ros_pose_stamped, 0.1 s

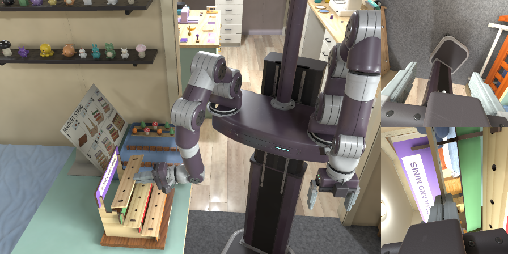R 374 -389 201, 42 -89 -19, -8 17 -98, 6. L 270 253 312, 0 0 -100, 43 -90 0, 94. Base. Camera 999 247 1054, -69 -43 -59, -51 86 -4
right_pose: {position: {x: 0.3740, y: -0.3893, z: 0.2008}, orientation: {x: -0.167, y: 0.753, z: -0.622, w: 0.138}}
right_gripper: {position: 0.0056}
left_pose: {position: {x: 0.2701, y: 0.2528, z: 0.3123}, orientation: {x: -0.975, y: -0.222, z: 0.001, w: 0.002}}
left_gripper: {position: 0.0940}
base: {forward: 0.0000, left: 0.0000, turn_left: 0.000}

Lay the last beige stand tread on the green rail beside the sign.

right_pose: {position: {x: 0.3890, y: -0.3845, z: 0.1921}, orientation: {x: -0.159, y: 0.707, z: -0.672, w: 0.154}}
right_gripper: {position: 0.0000}
left_pose: {position: {x: 0.2685, y: 0.2529, z: 0.3124}, orientation: {x: -0.975, y: -0.222, z: 0.001, w: 0.002}}
base: {forward: 0.0001, left: 0.0000, turn_left: 0.000}
